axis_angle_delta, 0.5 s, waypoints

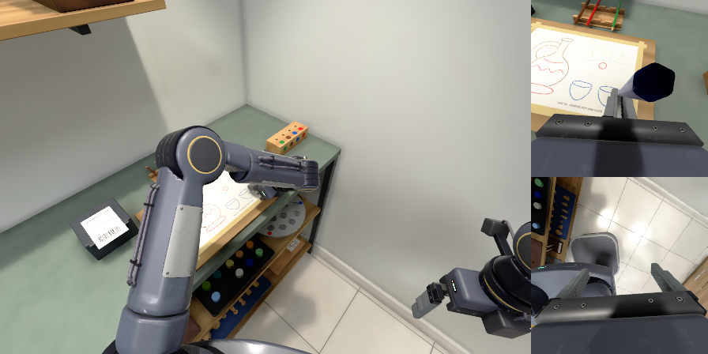R 241 -271 165, 0 0 -100, 0 -100 0, 110. L 577 167 40, 30 71 -64, 92 -39 0, 6. Base. Camera 52 16 627, 69 14 -71, 20 -98 0

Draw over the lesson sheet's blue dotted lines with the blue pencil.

right position: 0.0 0.0 0.0; rotation: -0.47 -0.88 -0.04 0.1
left position: -0.9 -1.0 -0.3; rotation: -0.82 0.55 -0.15 0.3; gripper: 0.0
base: 0.0 0.0 0.0
